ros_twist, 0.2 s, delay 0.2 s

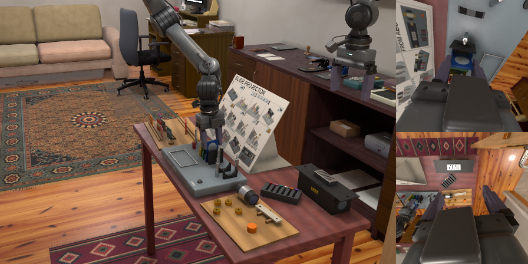R 417 -487 386, 0 0 -100, 0 -100 0, 94. L 230 -75 107, 9 -2 -100, -98 16 -9, 49. Base. Camera -540 -1175 718, 50 77 -39, 84 -54 1

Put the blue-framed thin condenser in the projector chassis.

right_twist: {linear: {x: 0.000, y: 0.000, z: 0.000}, angular: {x: 0.00, y: 0.00, z: 0.00}}
right_gripper: {position: 0.094}
left_twist: {linear: {x: 0.007, y: -0.002, z: -0.051}, angular: {x: 0.02, y: 0.12, z: 0.00}}
left_gripper: {position: 0.045}
cmd_vel: {linear: {x: 0.000, y: 0.000}, angular: {z: 0.00}}
